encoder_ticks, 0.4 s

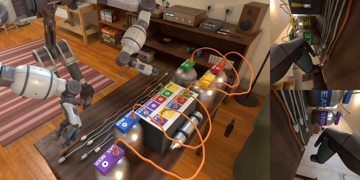R joints 103 52 -123 111 9 -96 66, 658 -423 79, 4 -84 -54, 100 1 7, 23, tips 21 28 153, 22 89 155, 9 54 93. L joints 98 42 -117 112 12 -107 67, 646 316 78, 4 84 -55, -100 0 -7, 24, tips 21 -27 153, 23 -89 155, 8 -54 93. Torso joints 479. Base. Camera 1249 -584 781, -51 59 -63, 76 65 -1
3225,2637,646,3313,2153,957,2799,23,21,28,153,22,89,155,9,54,93,3166,2530,721,3324,2187,830,2809,24,21,-27,153,23,-89,155,8,-54,93,479,0,0,2048

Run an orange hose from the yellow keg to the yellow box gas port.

3207,2625,648,3291,2148,966,2808,16,21,34,153,23,83,155,9,54,92,3148,2521,723,3302,2182,837,2817,18,21,-32,153,23,-84,155,8,-54,93,479,0,0,2048
